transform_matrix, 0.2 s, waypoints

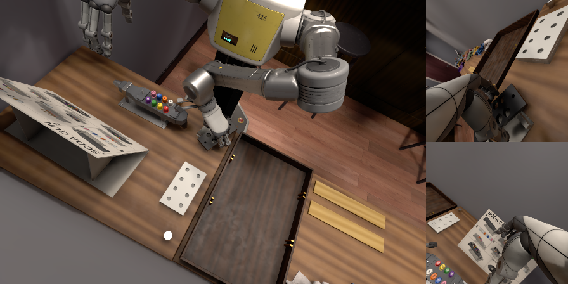R 514 -258 374, 0 0 -100, 100 0 0, 104, tips 9 -10 133, 25 112 135, 7 113 135, -11 113 131. L 474 48 31, -20 11 -97, -48 -87 0, 77, tips 11 -4 134, 25 -98 135, 7 -97 135, -11 -43 71. Base. Camera 882 40 766, -46 1 -89, -34 92 19
right matrix: 0.000 1.000 -0.003 0.514 1.000 0.000 0.001 -0.258 0.001 -0.003 -1.000 0.374; gripper: 0.104; thumb: 0.009 -0.010 0.133; index: 0.025 0.112 0.135; middle: 0.007 0.113 0.135; ring: -0.011 0.113 0.131
left matrix: 0.851 -0.485 -0.201 0.474 -0.471 -0.875 0.113 0.048 -0.230 -0.001 -0.973 0.031; gripper: 0.077; thumb: 0.011 -0.004 0.134; index: 0.025 -0.098 0.135; middle: 0.007 -0.097 0.135; ring: -0.011 -0.043 0.071
base: 0.000 0.000 0.000

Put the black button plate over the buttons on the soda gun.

right matrix: 0.000 1.000 -0.002 0.514 1.000 0.000 0.000 -0.258 0.000 -0.002 -1.000 0.374
left matrix: 0.850 -0.487 -0.201 0.474 -0.473 -0.874 0.114 0.048 -0.231 -0.002 -0.973 0.031; gripper: 0.070; thumb: 0.012 -0.007 0.134; index: 0.025 -0.093 0.135; middle: 0.007 -0.092 0.135
base: -0.001 0.000 0.000
